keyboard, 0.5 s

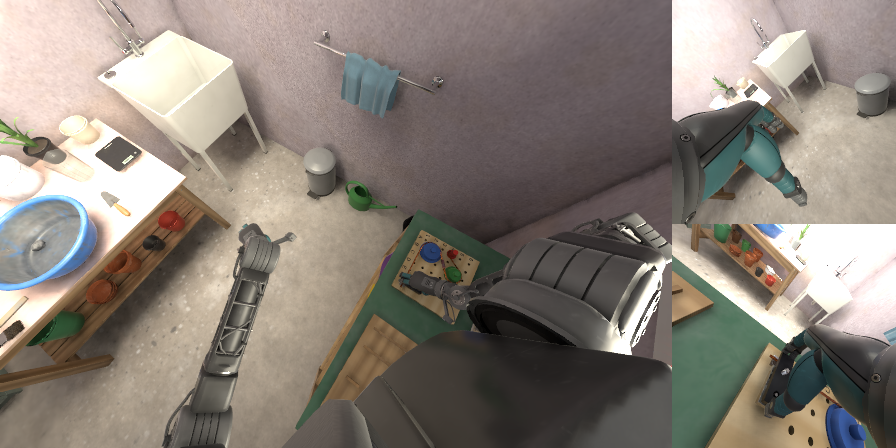R 307 920 95, 3 100 6, -85 -1 53, 82, tips 15 0 124, 23 97 127, 6 96 125, -10 43 56. L -230 692 205, 0 100 0, 67 0 -74, 96, tips 15 12 123, 21 -106 124, 4 -106 125, -13 -107 122. Base. Camera 973, 0 93 36, 100 0 0

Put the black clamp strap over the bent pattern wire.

R> f11 x15
